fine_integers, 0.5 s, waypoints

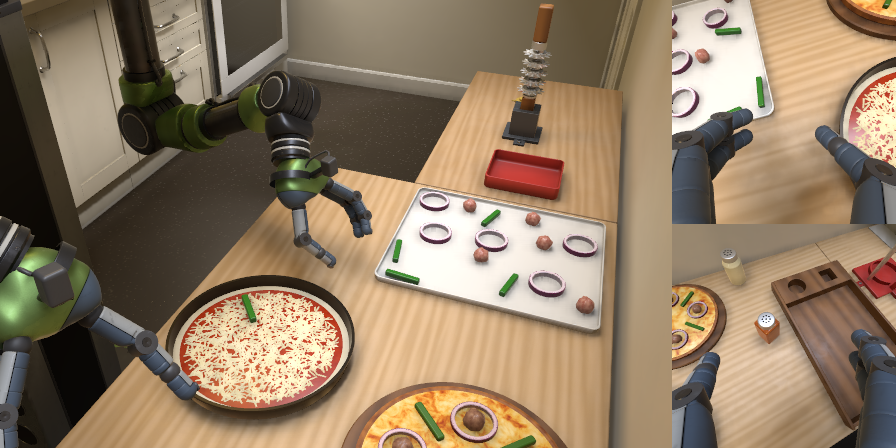R 472 -453 1027, 58 -35 -74, -42 -90 10, 126, tips 0 -75 146, 12 74 147, -12 74 147. L 512 46 870, 65 -11 -75, -34 -93 -16, 62, tips 0 40 145, 12 -39 147, -12 -39 147. Base. Camera 741 -688 1439, -26 78 -57, 95 32 0
47194,-45307,102666,26702,-5323,9928,12610,0,-7486,14559,1151,7365,14673,-1151,7365,14673,51231,4635,87010,-28588,5996,-10945,6222,0,4042,14547,1151,-3886,14667,-1151,-3894,14699,0,0,0

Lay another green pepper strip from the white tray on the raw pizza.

47199,-45318,102657,26699,-5324,9929,12610,0,-7483,14560,1152,7360,14675,-1151,7360,14675,57860,13007,84805,-28608,1015,-10624,6212,0,4027,14499,1152,-3922,14670,-1151,-3929,14702,2,5,2
